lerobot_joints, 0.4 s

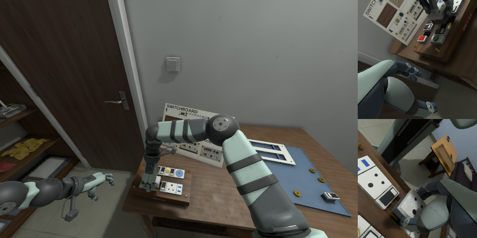R joints 111 4 62 81 54 -53 -161, 427 16 873, 14 -1 -99, -90 41 -13, 38, tips 13 14 104, 20 64 105, 6 64 106, -9 36 47. L joints 103 72 78 124 52 2 -82, 441 222 880, 1 0 -100, -72 70 -1, 55, tips 12 -6 105, 20 -73 106, 5 -74 106, -9 -34 55. Torso joints 665. Base. Camera 139 -20 1414, 78 -21 -59, -26 -97 0
{"right_j1.pos": 111.1, "right_j2.pos": 3.8, "right_j3.pos": 62.2, "right_j4.pos": 80.6, "right_j5.pos": 54.0, "right_j6.pos": -52.9, "right_j7.pos": -161.4, "right_grip.pos": 47, "right_thumb_x.pos": 12.5, "right_thumb_y.pos": 13.7, "right_thumb_z.pos": 104.3, "right_index_x.pos": 19.9, "right_index_y.pos": 64.3, "right_index_z.pos": 105.3, "right_middle_x.pos": 5.6, "right_middle_y.pos": 63.8, "right_middle_z.pos": 105.7, "right_ring_x.pos": -9.1, "right_ring_y.pos": 35.7, "right_ring_z.pos": 46.5, "left_j1.pos": 103.2, "left_j2.pos": 72.2, "left_j3.pos": 78.5, "left_j4.pos": 124.3, "left_j5.pos": 51.5, "left_j6.pos": 1.9, "left_j7.pos": -81.7, "left_grip.pos": 69, "left_thumb_x.pos": 12.4, "left_thumb_y.pos": -5.6, "left_thumb_z.pos": 104.6, "left_index_x.pos": 20.3, "left_index_y.pos": -73.1, "left_index_z.pos": 105.7, "left_middle_x.pos": 5.0, "left_middle_y.pos": -73.6, "left_middle_z.pos": 105.6, "left_ring_x.pos": -8.7, "left_ring_y.pos": -33.9, "left_ring_z.pos": 55.2, "t1.pos": 664.7, "forward.pos": 0.0, "left.pos": 0.0, "turn_left.pos": 0.0}

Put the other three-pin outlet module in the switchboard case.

{"right_j1.pos": 110.7, "right_j2.pos": 4.2, "right_j3.pos": 58.3, "right_j4.pos": 81.9, "right_j5.pos": 47.3, "right_j6.pos": -52.5, "right_j7.pos": -159.9, "right_grip.pos": 28, "right_thumb_x.pos": 13.1, "right_thumb_y.pos": 27.8, "right_thumb_z.pos": 102.2, "right_index_x.pos": 19.6, "right_index_y.pos": 56.9, "right_index_z.pos": 104.3, "right_middle_x.pos": 5.4, "right_middle_y.pos": 56.1, "right_middle_z.pos": 104.0, "right_ring_x.pos": -8.6, "right_ring_y.pos": 35.3, "right_ring_z.pos": 46.9, "left_j1.pos": 103.4, "left_j2.pos": 72.2, "left_j3.pos": 78.5, "left_j4.pos": 124.4, "left_j5.pos": 51.7, "left_j6.pos": 1.8, "left_j7.pos": -81.6, "left_grip.pos": 68, "left_thumb_x.pos": 12.5, "left_thumb_y.pos": -5.5, "left_thumb_z.pos": 104.6, "left_index_x.pos": 20.4, "left_index_y.pos": -73.4, "left_index_z.pos": 105.8, "left_middle_x.pos": 5.4, "left_middle_y.pos": -74.0, "left_middle_z.pos": 105.9, "left_ring_x.pos": -8.3, "left_ring_y.pos": -33.7, "left_ring_z.pos": 54.9, "t1.pos": 663.6, "forward.pos": 0.0, "left.pos": -0.1, "turn_left.pos": 0.0}
